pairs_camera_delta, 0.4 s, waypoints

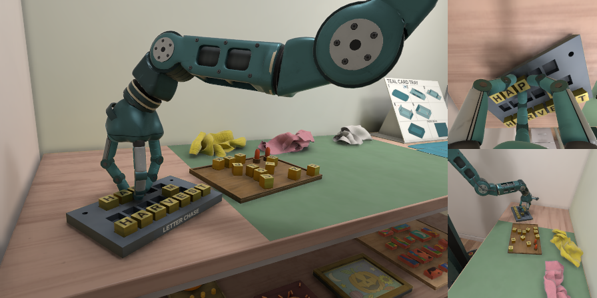R -161 70 518, -6 96 26, 99 8 -7, 24, tips 0 -21 153, 16 9 153, -19 11 153. Camera 248, 6 -96 -26

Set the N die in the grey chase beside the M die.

position x=+0 y=+0 z=+0 rotation rx=+0.0 ry=-0.5 rz=-0.2 grip=+7 thumb thumb_x=+0 thumb_y=-3 thumb_z=-1 index index_x=+4 index_y=+2 index_z=+0 middle middle_x=-3 middle_y=+1 middle_z=-1
